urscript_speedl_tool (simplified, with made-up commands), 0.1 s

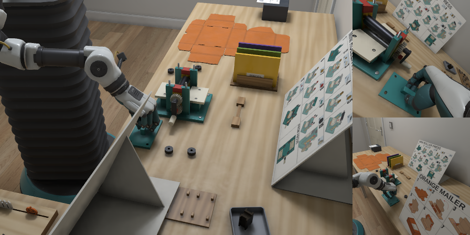R -100 691 857, 0 100 0, 97 0 -26, 11, tips 15 32 124, 24 58 125, 6 59 125, -10 40 66, -21 39 60. Base. Camera 720, -1 61 79, 100 1 0

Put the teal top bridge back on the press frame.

speedl(in_tool([0.002, 0.004, -0.080, 0.00, 0.00, 0.00]), a=5)
rq_move(255)
set_thumb([0.005, 0.051, -0.026])
set_index([-0.006, -0.024, -0.015])
set_middle([-0.005, -0.025, -0.018])
set_ring([0.000, 0.000, 0.000])
set_little([0.000, 0.000, 0.000])
set_base([0.000, 0.000, 0.00])
